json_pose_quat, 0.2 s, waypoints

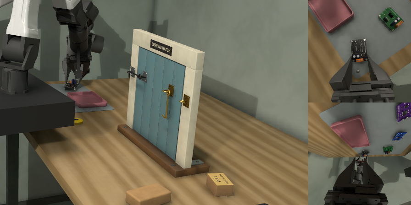R 360 -68 108, 38 59 -72, -85 52 -2, 24. L 435 128 24, -27 -36 -89, -80 60 0, 44. Camera -350 -1433 483, 58 76 -29, 81 -58 9
{"right": {"position": [0.360, -0.068, 0.108], "rotation": [0.333, -0.456, 0.806, 0.177], "gripper": 0.024}, "left": {"position": [0.435, 0.128, 0.024], "rotation": [0.209, 0.433, -0.871, 0.105], "gripper": 0.044}}

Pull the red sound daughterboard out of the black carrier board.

{"right": {"position": [0.365, -0.071, 0.094], "rotation": [0.338, -0.437, 0.817, 0.166], "gripper": 0.019}, "left": {"position": [0.438, 0.127, 0.018], "rotation": [0.206, 0.432, -0.872, 0.106], "gripper": 0.039}}
